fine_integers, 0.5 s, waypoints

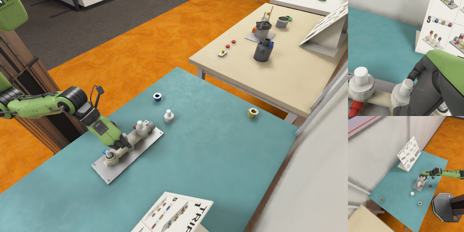R 567 -251 67, 20 24 -95, 77 -64 0, 29, tips 16 17 124, 15 76 126, 6 45 69, -11 42 62. Base. Camera 835 -563 641, -15 61 -77, 98 20 -4
56652,-25118,6736,-26927,-12724,-4266,2853,1574,1699,12442,1509,7632,12572,620,4474,6947,-1074,4195,6188,0,0,0

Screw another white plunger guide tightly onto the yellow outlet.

56672,-25156,6783,-27000,-12588,-4240,588,30,3368,12468,3138,6002,12395,619,4473,6868,-1074,4194,6198,-90,0,1
